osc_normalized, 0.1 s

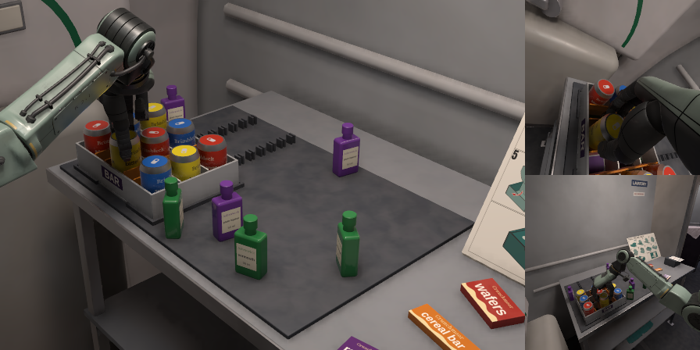R 521 -11 961, 0 0 -100, 82 58 -1, 45, tips 19 22 149, 31 86 150, 8 87 150, -13 52 67. Camera -464 -716 1556, 80 36 -49, 40 -91 -1

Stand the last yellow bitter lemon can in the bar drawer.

[0.000, 0.000, -0.026, 0.000, 0.000, 0.000, 0.47, -0.006, -0.050, 0.013, 0.000, 0.025, 0.006, 0.006, 0.025, 0.012, 0.000, 0.000, 0.000]
